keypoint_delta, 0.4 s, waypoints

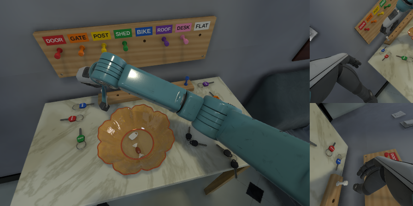R -211 369 416, 0 83 56, -94 -18 27, 25, tips 15 27 125, 24 67 125, 7 66 126. L -467 263 178, 0 100 -1, 7 -1 -100, 96, tips 15 12 123, 21 -106 124, 4 -106 125. Base. Head -13 49. Camera 504, 0 75 66, 100 0 0

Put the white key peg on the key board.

R504511532485527440500528452t500500500i500500500m500500500 L500500500 B500500500
